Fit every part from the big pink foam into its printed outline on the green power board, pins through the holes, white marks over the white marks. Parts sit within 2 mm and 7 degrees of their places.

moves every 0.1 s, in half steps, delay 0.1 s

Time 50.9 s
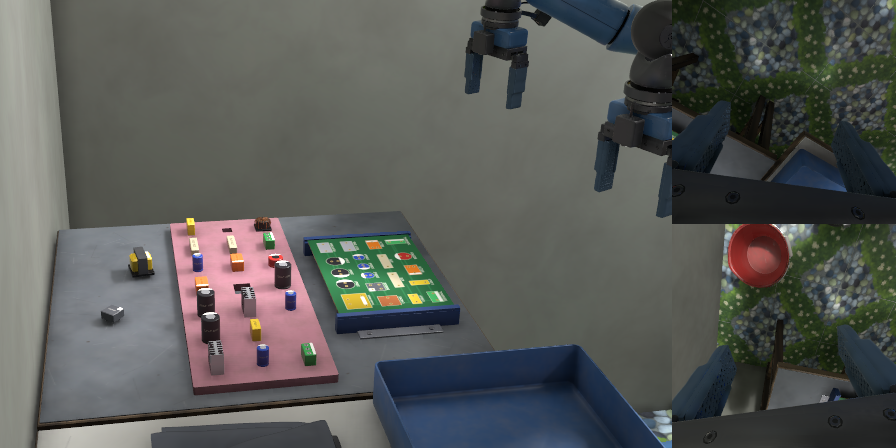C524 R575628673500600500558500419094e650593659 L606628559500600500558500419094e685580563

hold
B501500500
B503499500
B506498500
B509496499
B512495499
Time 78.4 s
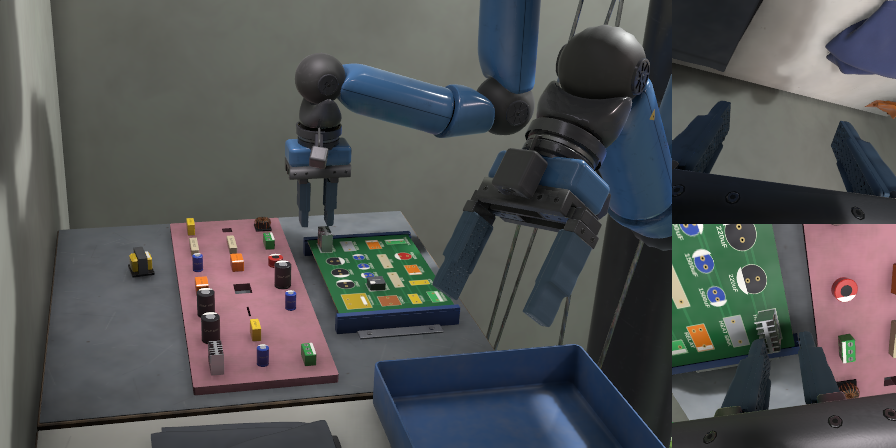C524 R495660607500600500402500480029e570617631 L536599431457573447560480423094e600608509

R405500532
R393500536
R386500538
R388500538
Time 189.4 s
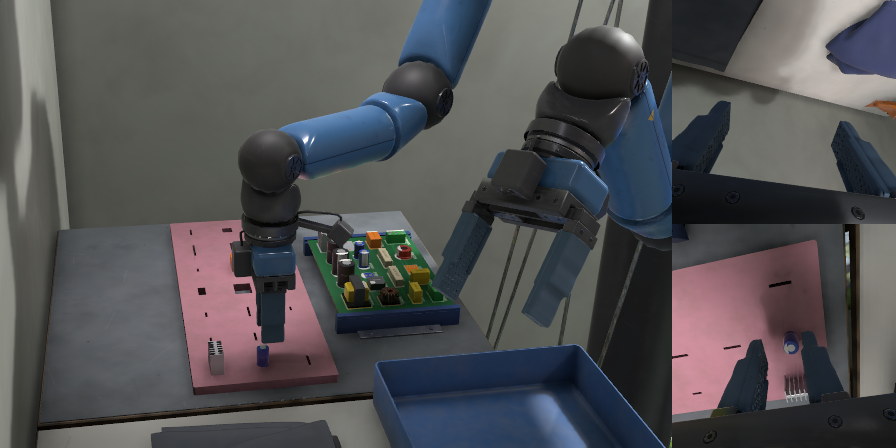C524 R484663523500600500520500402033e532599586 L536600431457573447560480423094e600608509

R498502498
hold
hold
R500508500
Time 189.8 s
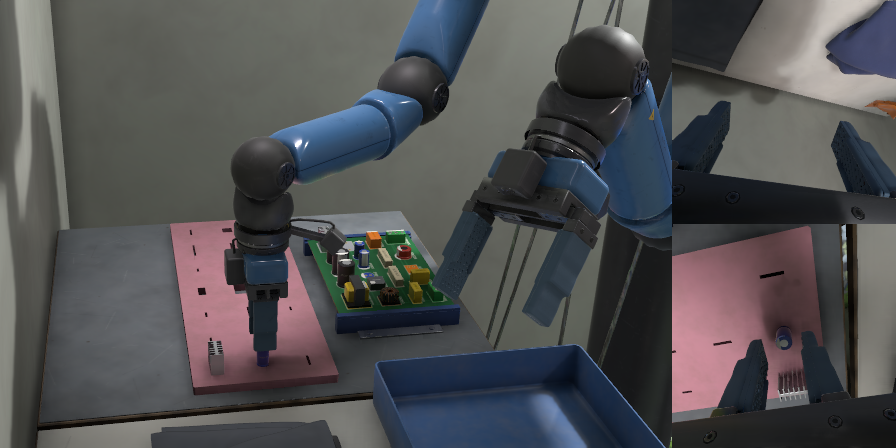C524 R483664523500600500520500402033e532599586 L536599431457573447560480423094e600608509

R500516500500498500500
R500522502
R500522502
R500516500
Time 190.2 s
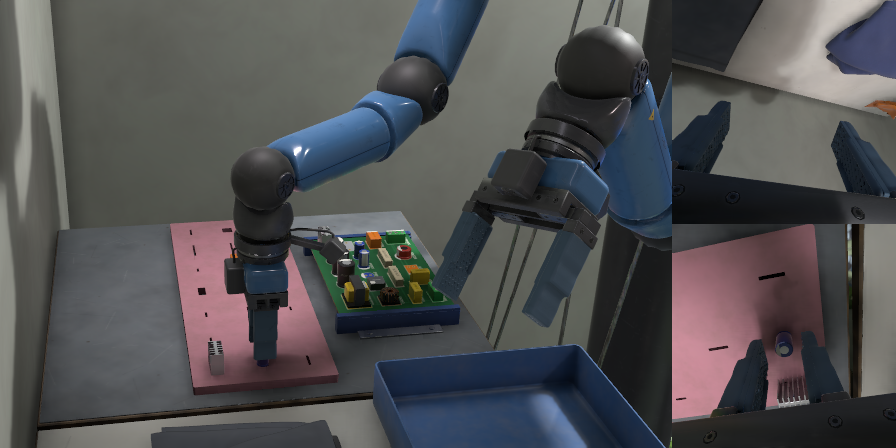C524 R483669523500600500521500402033e531599586 L536599431457573447560480423094e600608509

R500508500500500500479
R500504500
hold
hold
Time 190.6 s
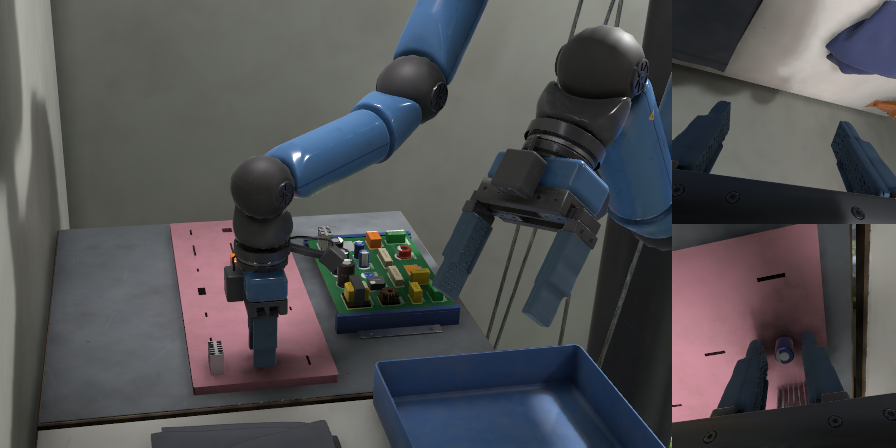C524 R483670523500600500521500402025e531599585 L536599431457573447560480423094e600608509

hold
hold
R500498500
R500488500500500500496
R502474502500498500500
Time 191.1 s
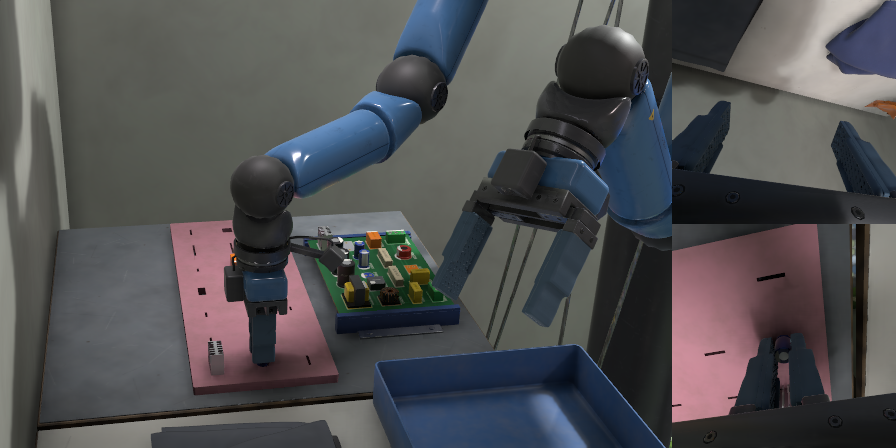C524 R483670523500600500521500402015e531599585 L536599431457573447560480423094e600608509

R508454510500492500500
R515440523500482500500
R526442543500468500500
R538454562500454500500
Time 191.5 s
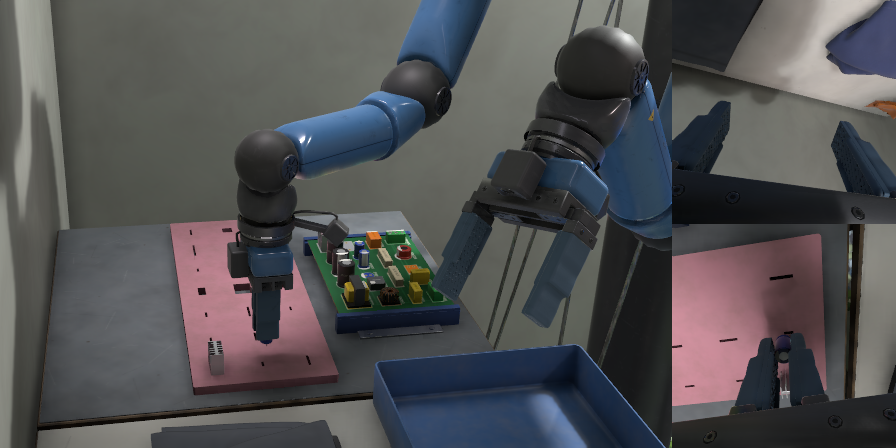C524 R485659526500600500531500405015e535604591 L536600431457573447560480423094e600608509

R551474582500438500500
R560490598502426500500
R564498607502420500500
R566500607502418498500
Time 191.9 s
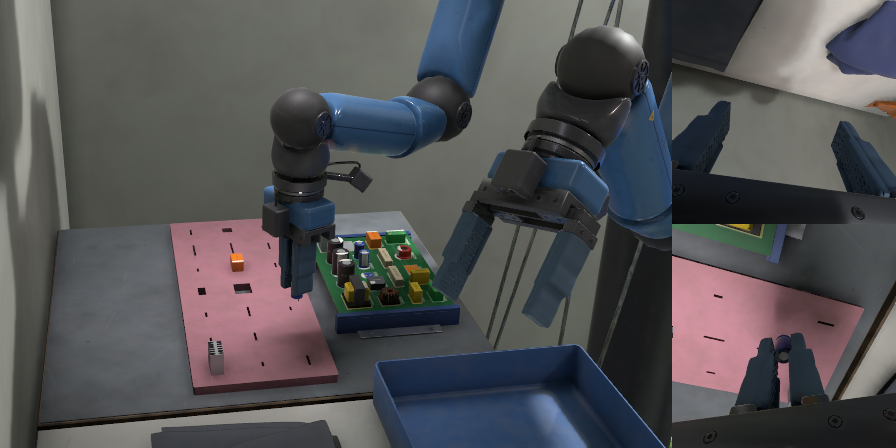C524 R497654545499600499572500431015e548613609 L536600431457573447560480423094e600608509

R566502607502416498500
R564502605502418500500
R560502596502426500500
R553504584502434500500
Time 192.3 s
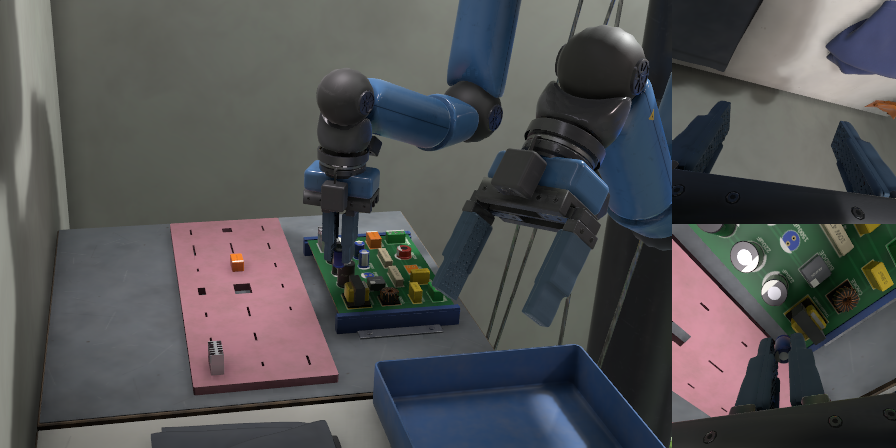C524 R511654568500600499599500485015e564617628 L536599431457573447560480423094e600608509

R539512566502450500500
R526524545502466500500
R513536525500480500500
R506542508
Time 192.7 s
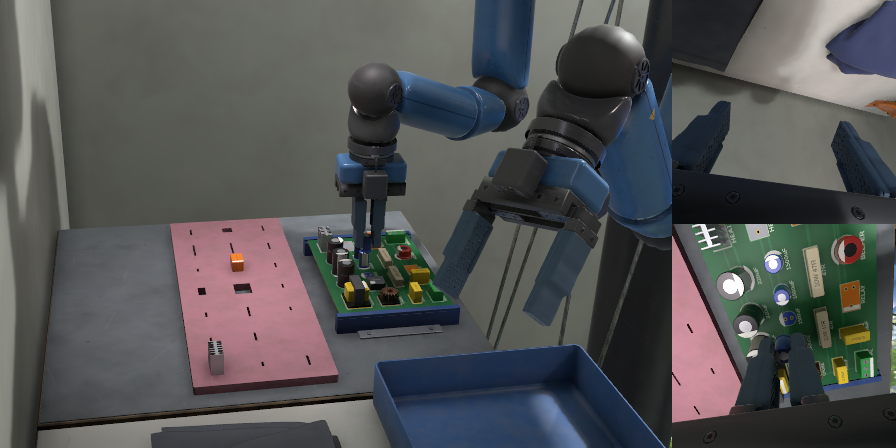C524 R519658580500600500598500520015e573617637 L536599431457573447560480423094e600608509

R502536502
R500522500500500500500
R500510500
hold
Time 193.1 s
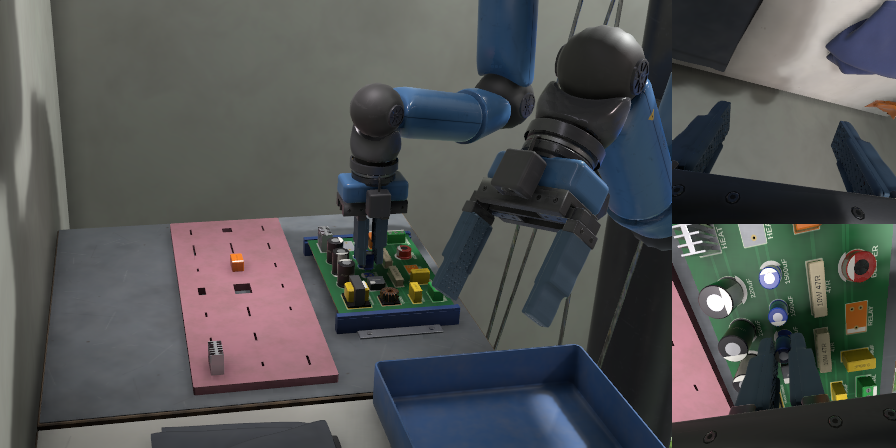C524 R519664581500600500598500521015e574616638 L536599431457573447560480423094e600608509

hold
hold
R502500500500502500500
R502500500500504498500
R500504500
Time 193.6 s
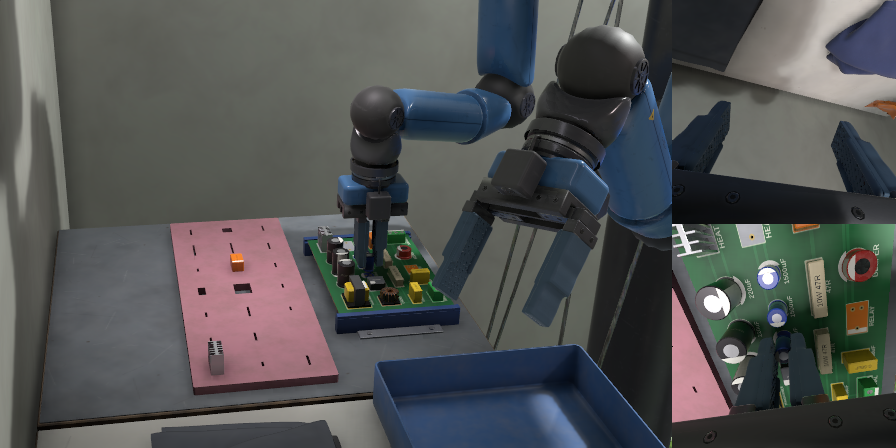C524 R519664581500600500598500520015e574616638 L536599431457573447560480423094e600608509

R500508500
R500510500
R500508500
R500504500
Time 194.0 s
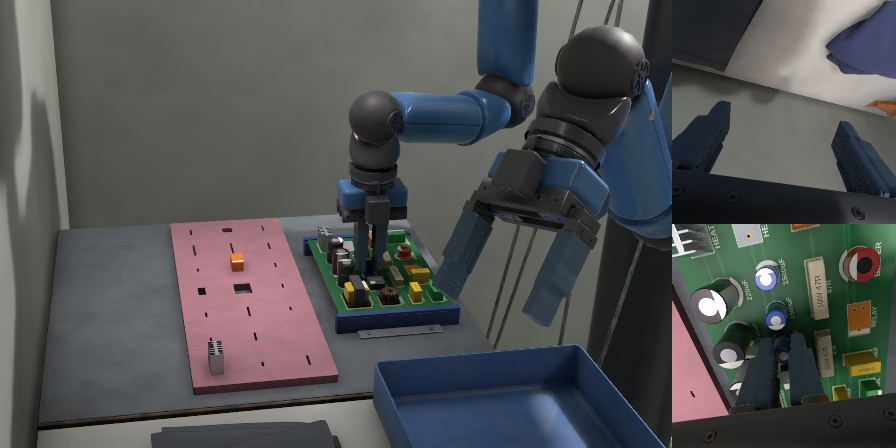C524 R519666581501600500598499519015e574616638 L536599431457573447560480423094e600608509

hold
hold
R500500500500500500510
R500500500500500500506
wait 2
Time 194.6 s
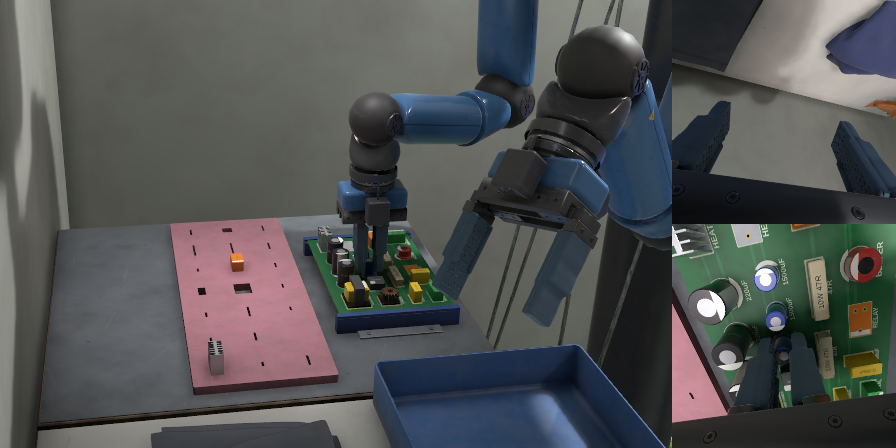C524 R519667581501600500598499519025e574616638 L536599431457573447560480423094e600608509

R500498500
R500488500
R500476500
R500464500
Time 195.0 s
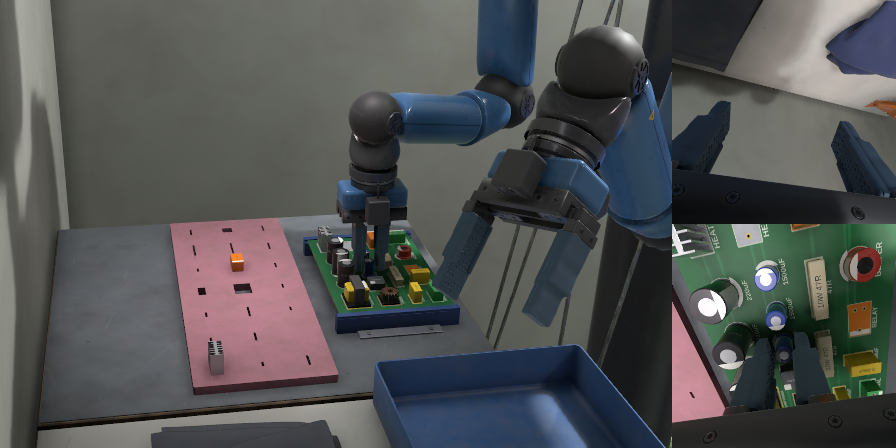C524 R519665581501600500598500519021e573617638 L536599431457573447560480423094e600608509

R500460498502500500513
R492474490
R481490477500500500500
R466498459
